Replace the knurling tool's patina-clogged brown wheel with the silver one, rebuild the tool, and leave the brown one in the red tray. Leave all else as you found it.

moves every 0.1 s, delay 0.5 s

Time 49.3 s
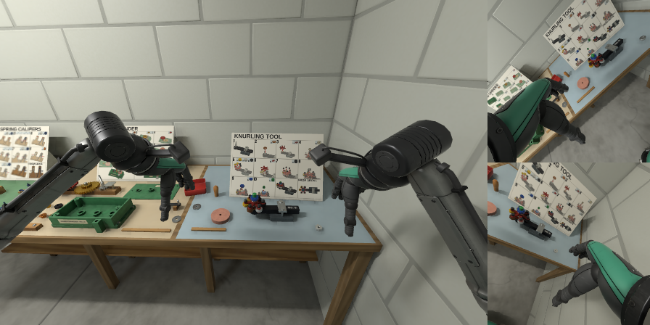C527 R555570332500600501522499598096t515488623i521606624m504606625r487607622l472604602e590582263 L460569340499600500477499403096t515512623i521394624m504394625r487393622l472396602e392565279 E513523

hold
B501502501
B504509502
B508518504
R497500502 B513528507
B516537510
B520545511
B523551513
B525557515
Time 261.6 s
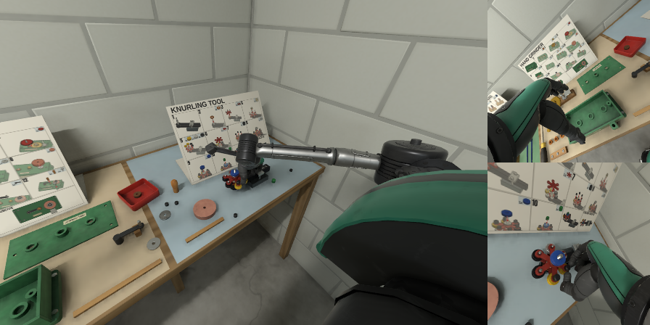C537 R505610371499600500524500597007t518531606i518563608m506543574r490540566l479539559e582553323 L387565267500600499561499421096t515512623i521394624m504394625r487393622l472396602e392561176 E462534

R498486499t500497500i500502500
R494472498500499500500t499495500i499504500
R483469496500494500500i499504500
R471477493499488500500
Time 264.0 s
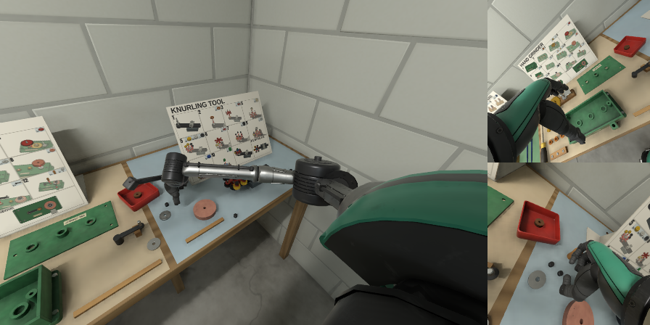C537 R447621357500600499454501589013t517527606i517567608m506543574r490540566l479539559e544569327 L387565267500600499561499421096t515512623i521394624m504394625r487393622l472396602e392561176 E462534

R501514500t500502500i500497500
R501517500t500505500i500495500
R500514500
R501508499i501495500
Ri501495500
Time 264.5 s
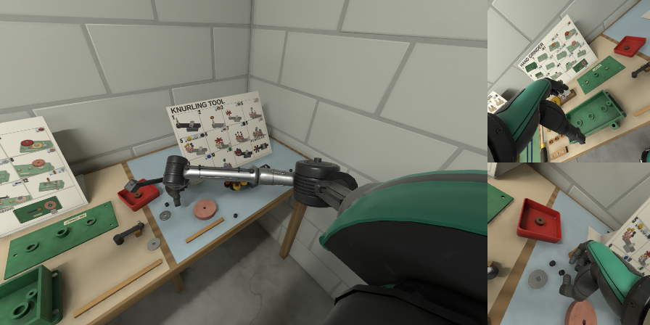C537 R447621357500600500455500589013t517527606i517567608m506543574r490540566l479539559e544569327 L387565267500600499561499421096t515512623i521394624m504394625r487393622l472396602e392561176 E462534

R500500500t501502500i501495500
Rt500502500i500495500
Rt500503500i500495500
Rt500500499i500499499
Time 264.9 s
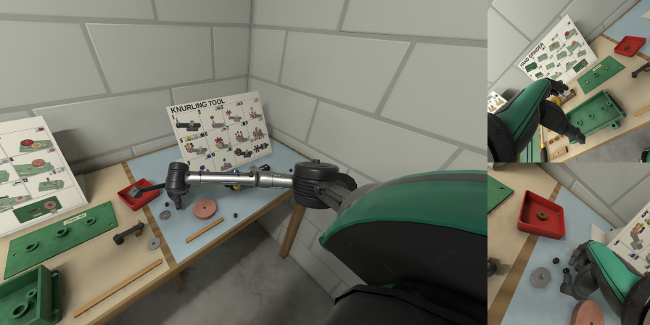C537 R447627357500600500455500589008t517530606i518563608m506543574r490540566l479539559e544570326 L387565267500600499561499421096t515512623i521394624m504394625r487393622l472396602e392561176 E462534

Rt501502499i501498498m500500498r500500499l500500499
Rt501503498i501497497m500500497r500500497l500500497
Rt501504499m500500497
Rt500503499i500496499m500500497r500500497
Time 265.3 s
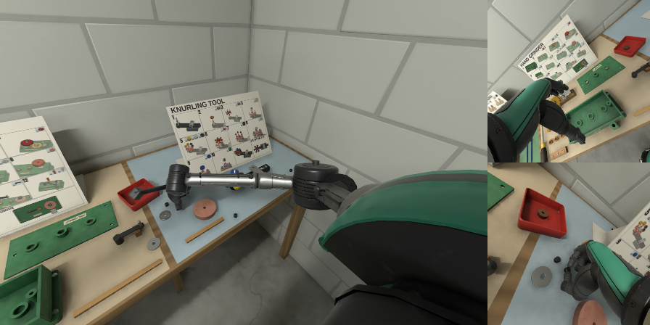C537 R447627357500600500455500589002t517533606i518557608m506543574r490540566l479539559e544570326 L387565267500600499561499421096t515512623i521394624m504394625r487393622l472396602e392561176 E462534

Rm500500497r500500497l501501498
Rm500500497l501501498
Ri501496498m500500497r500500497l501501498
Rm500500497r500501498l500500498
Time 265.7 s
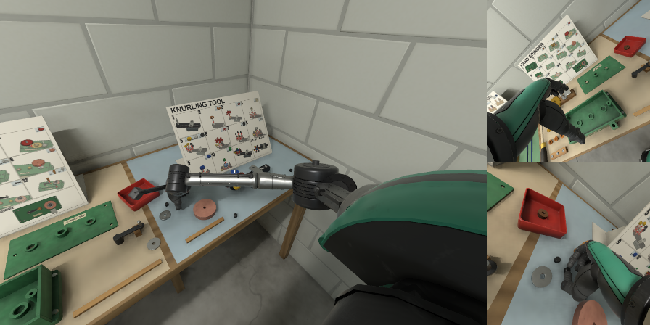C537 R447627357500600500455500589001t518534606i519557608m507543572r490540564l479539557e544570326 L387565267500600499561499421096t515512623i521394624m504394625r487393622l472396602e392561176 E462534

R501500500
R500498500m500501498r500501498l500501498
R500494500
R500483500
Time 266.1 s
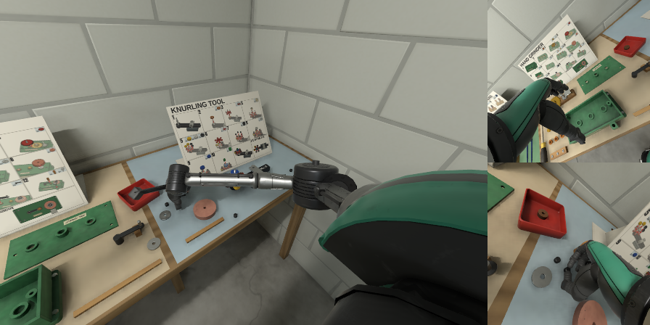C537 R447627357500600500455500589001t518534606i518557608m507543568r490540561l479540555e544570326 L387565267500600499561499421096t515512623i521394624m504394625r487393622l472396602e392561176 E462534

R500471500t500504499i501495498r499501499
R500459500
R501452501
R509451504500499499500e508480508
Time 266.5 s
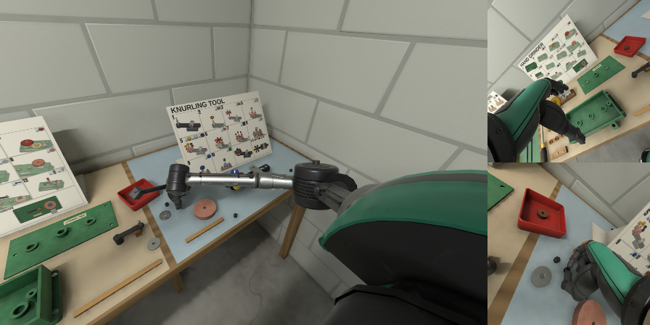C537 R447627357500600500455500589001t518534606i519557608m507544565r490541558l479541552e544570326 L387565267500600499561499421096t515512623i521394624m504394625r487393622l472396602e392561176 E462534

R519457508500498499500e518479508
R533472514500496500500e533482504
R544488517500494500500
R549496520500493500500
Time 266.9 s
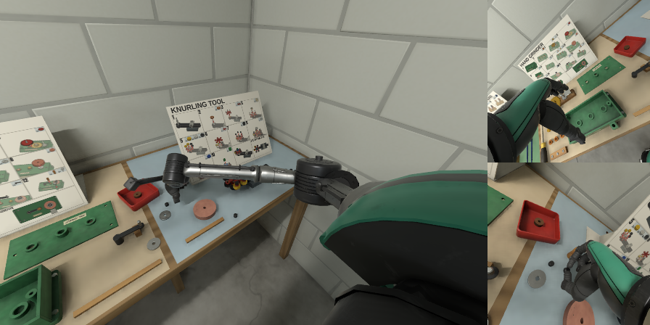C537 R447614357499600500455500589001t518534607i519556608m507544565r490542557l479541552e545566329 L387565267500600499561499421096t515512623i521394624m504394625r487393622l472396602e392561176 E462534

R549499520499493500500
R549500520499493500500
R549500520500494500500
R549499520500494500500
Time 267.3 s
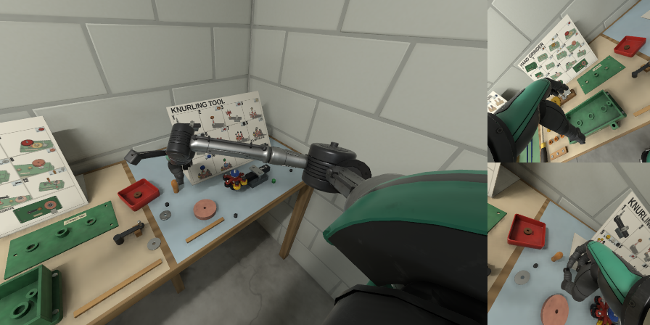C537 R454600360500600500452500588001t518534607i519556608m507544565r490542557l479541552e552560331 L387565267500600499561499421096t515512623i521394624m504394625r487393622l472396602e392561176 E462534

R549500520500493500500
R548501520499493500500
R545504519499494500500
R532512513500496500500
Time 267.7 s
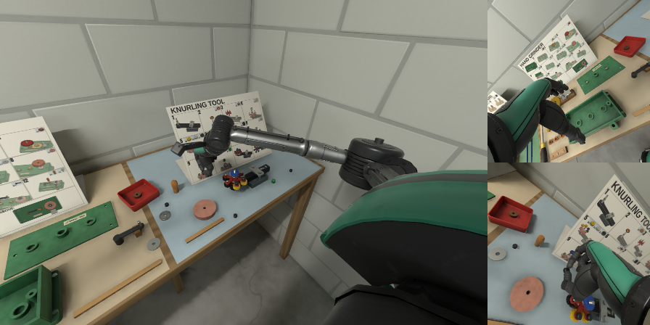C537 R477599369500600500443500582001t518534607i519556608m507544565r490542557l479541552e576553326 L387565267500600499561499421096t515512623i521394624m504394625r487393622l472396602e392561176 E462534

R517518507
R505515502
hold
hold
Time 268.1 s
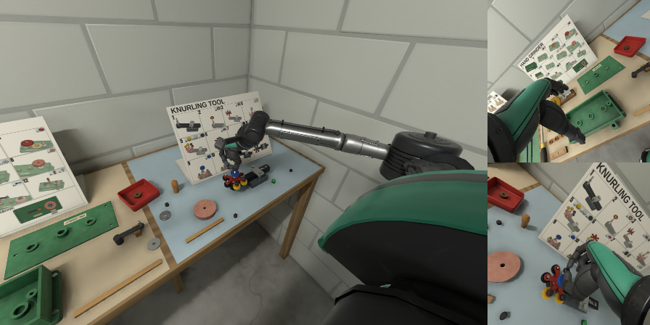C537 R496600377500600500435500576001t518534607i519556608m507544565r490542557l479541552e589545320 L387565267500600499561499421096t515512623i521394624m504394625r487393622l472396602e392561176 E462534

hold
hold
R499506501
R499511503
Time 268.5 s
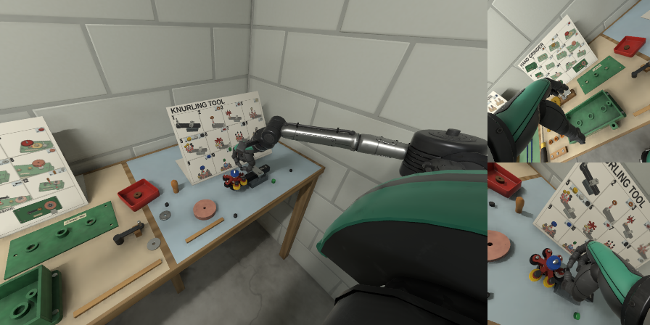C537 R503605380500600500433500575001t518534607i519556608m507544565r490542557l479541552e591544318 L387565267500600499561499421096t515512623i521394624m504394625r487393622l472396602e392561176 E462534

R499513502
R500509501
R500505500
hold
hold
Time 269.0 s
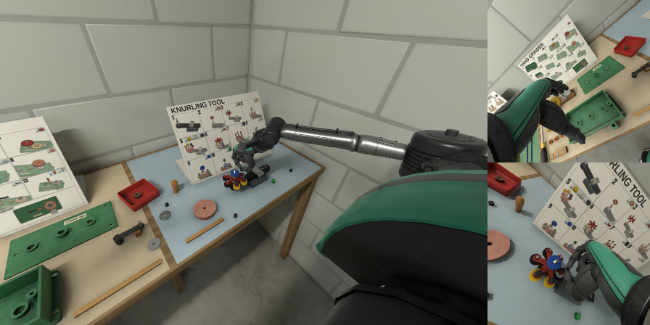C537 R503606381500600500433500575001t518534607i519556608m507544565r490542557l479541552e591545318 L387565267500600499561500421096t515512623i521394624m504394625r487393622l472396602e392561176 E462534

hold
R500503499t501506497i501494497r500500501l500500501
R500505499t502512493i502489493m500500501
R500506499t503518489i503483489m500501500
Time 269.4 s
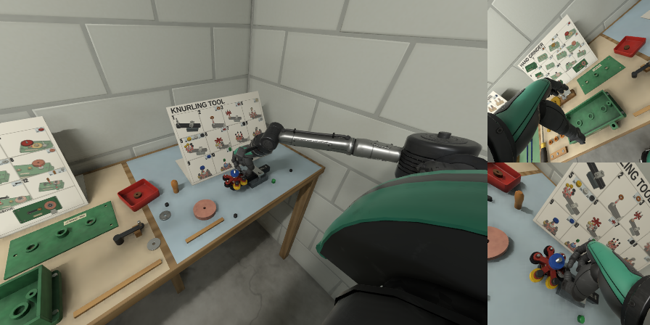C537 R503610381500600500433500575001t517534607i519556608m507544565r490542557l479541552e590546319 L387565267500600499561500421096t515512623i521394624m504394625r487393622l472396602e392561176 E462534

R500507499t503519488i503482487m500500499r500501499l500500499
Rm500500498
Rt502519489m500500498r500501498
hold
